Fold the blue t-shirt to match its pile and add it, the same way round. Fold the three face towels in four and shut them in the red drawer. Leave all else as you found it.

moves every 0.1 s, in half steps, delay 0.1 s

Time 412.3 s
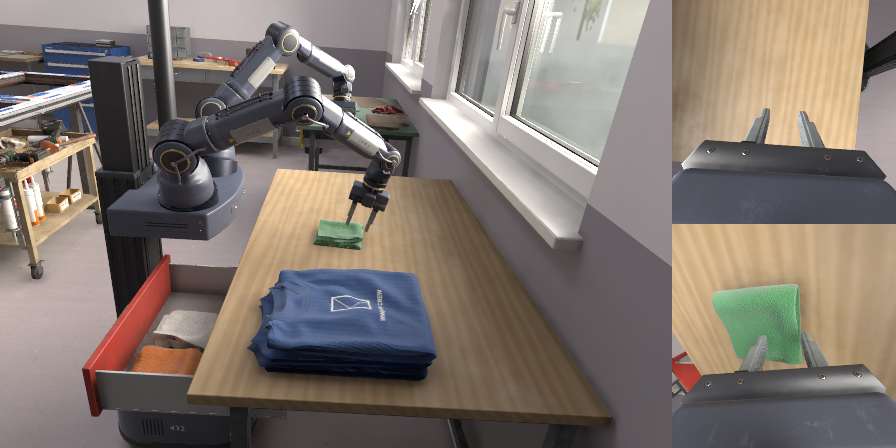C525 R524650565474596504596526488049e481553528 L510610682499591458400500502040e455525659

R498528498
R498522500
R498514500
R498508498
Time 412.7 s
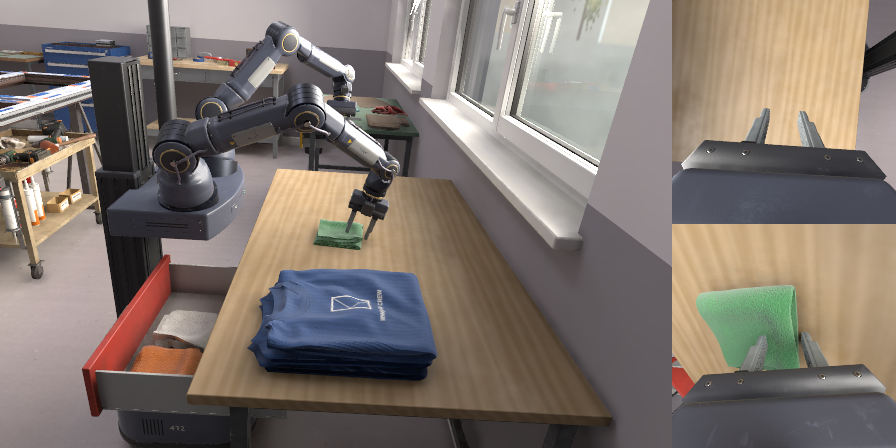C525 R524657565474596504596526488049e483557529 L510610682499591458400500502040e455525659

hold
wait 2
R496500499500500500492
R494500499500500502485
R492500499499500504500
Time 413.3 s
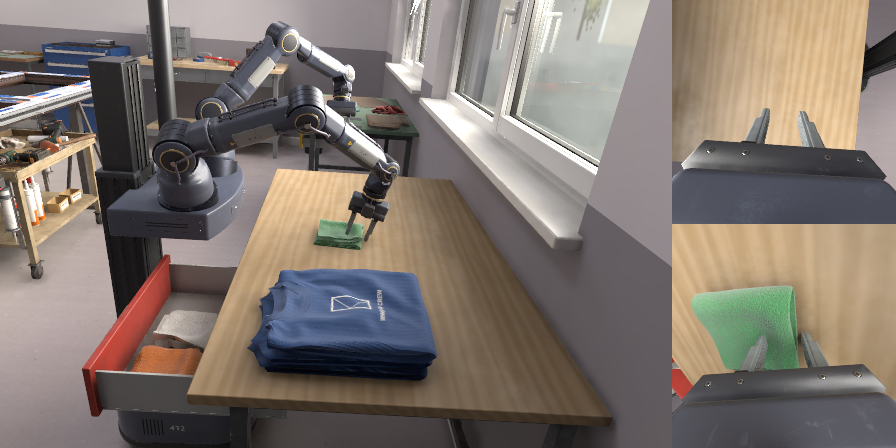C525 R524658565474596504596526488049e483558529 L509610682499591458400500502040e455525659

R494500501501500504485
R494500501
R494500499502500502490
R492500499501500504490
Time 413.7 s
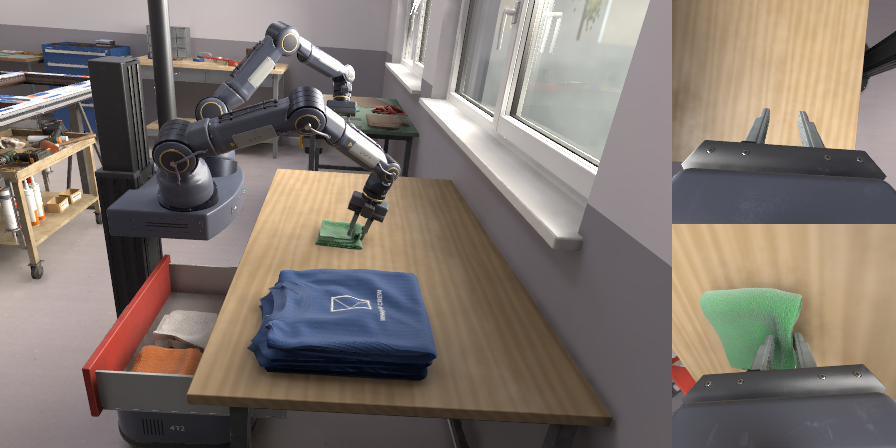C525 R522658565471596504595530488023e483558529 L510610682499591458400500502040e455525659

R494502499499500504492
R494502499499500504500
R492504499501500504492
R492504501
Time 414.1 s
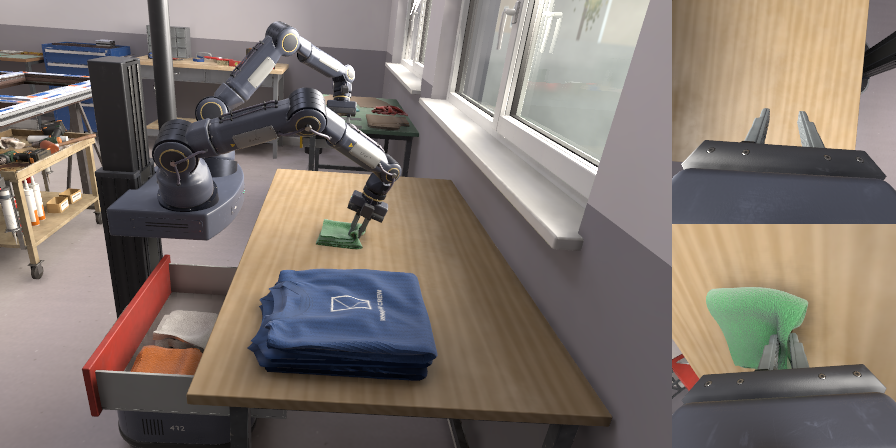C525 R522657565468595504594532488015e483559529 L510610682499591458400500502040e455525659

R490504500499498504494
R490504500499498504494
R490504500501500504494
hold
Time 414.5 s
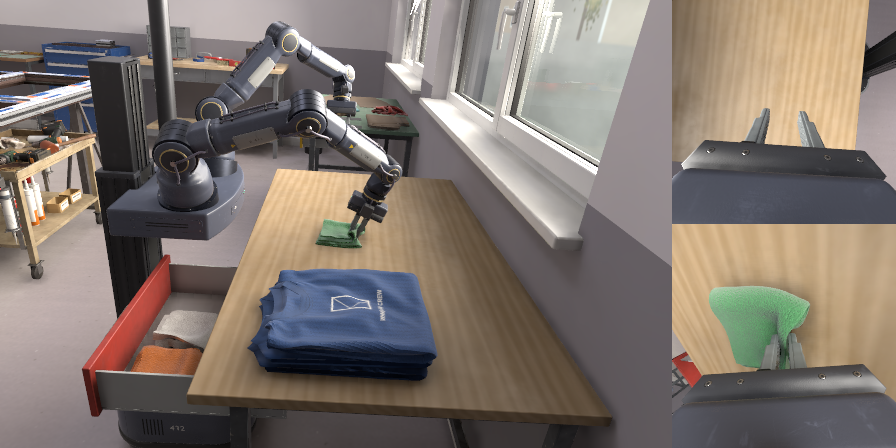C525 R521657565466594504593535488012e484560529 L510610682499591458400500502040e456525659

hold
hold
R494500499
R494494499500500498500
R494488499499500496500
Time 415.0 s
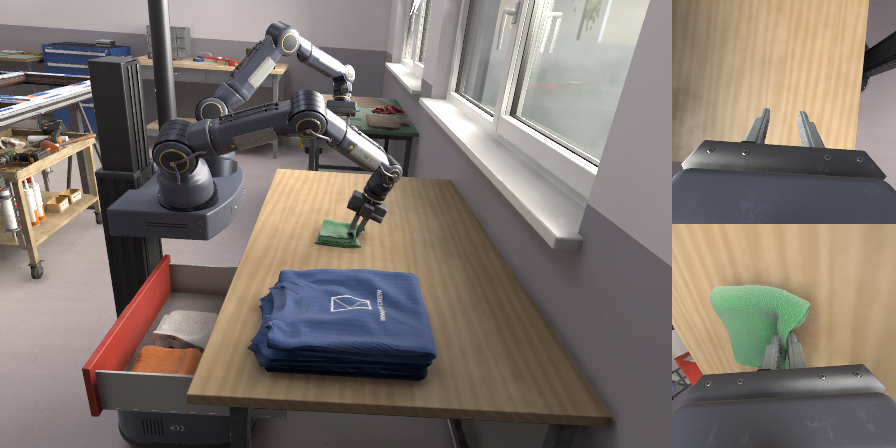C525 R520657565464593505593536488011e484560529 L510610682499591458400500502040e455525659

R494480497499500494500
R494474497
R495470495501500496500
R493468495501500494500
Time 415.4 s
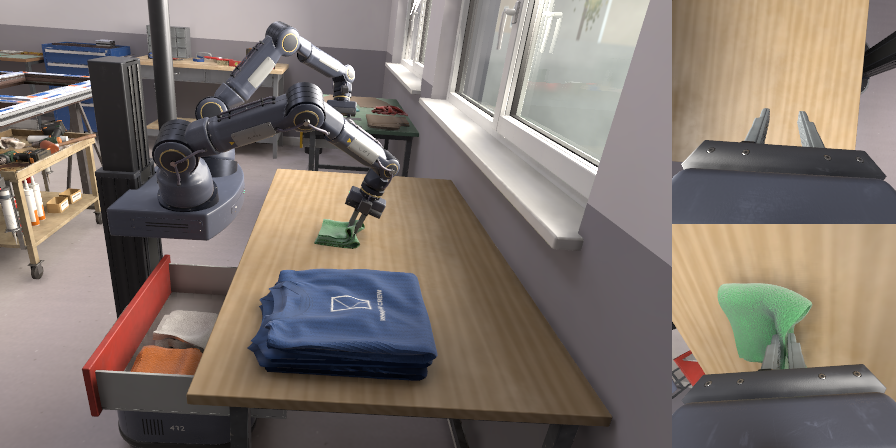C525 R519653565468594504594533488010e482555528 L509610682499591458400500502040e455525659

R491466494499500494500
R491464494499500494500
R493464493499500494500
R492462488497500493500
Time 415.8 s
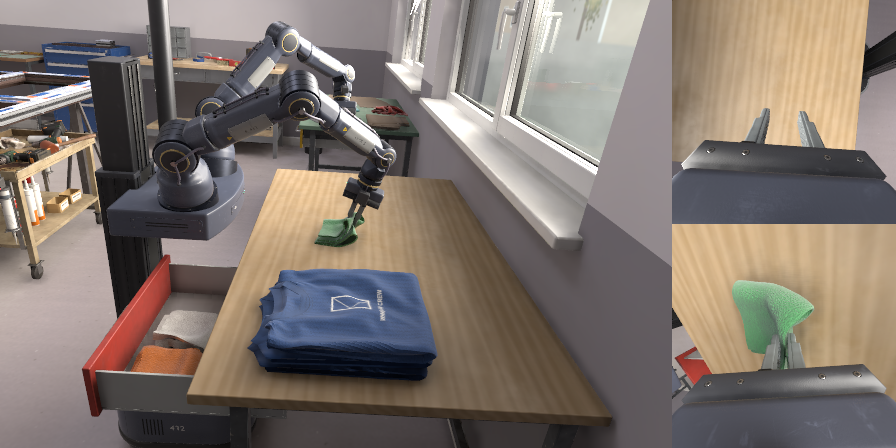C525 R518646564472596504595528488010e478548526 L509610682499591458400500502040e455525659

R490460486497502493500
R488458486499502492500
R487456483499502492500
R487454481497502493500
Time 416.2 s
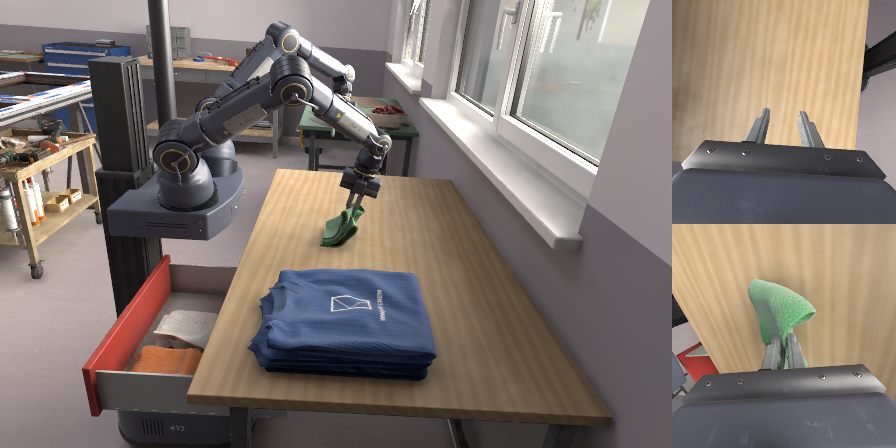C525 R517638562477597503596523486010e473540523 L510610682499591458400500502040e455525659

R487452479497500493500
R486450477497500491500
R486450477497502491500
R487458479
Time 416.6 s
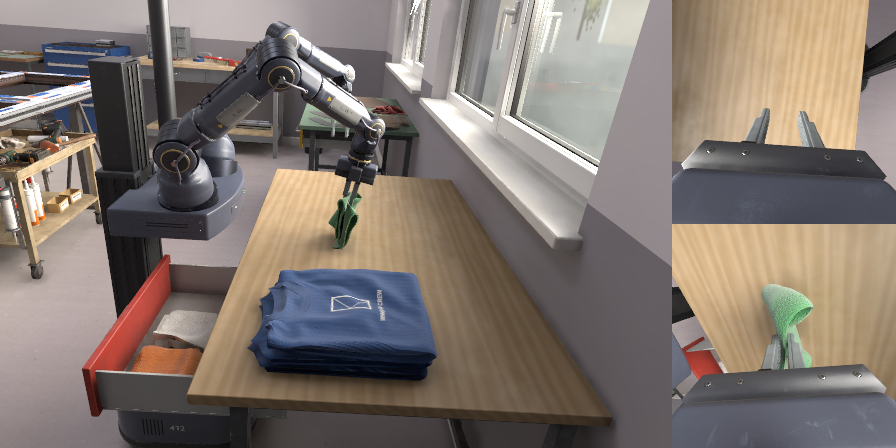C525 R514628557483599501597517485009e466531520 L510610682499591458400500502040e455525659

R491470484498500498500
R496484491
R496494497500500498500
hold
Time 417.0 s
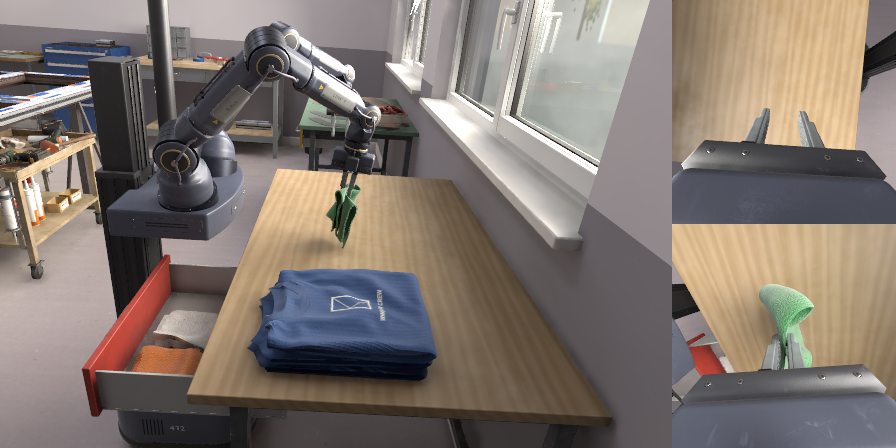C525 R512621554486599500598514485009e461527518 L510610682499591458400500502040e456525659

hold
hold
hold
hold
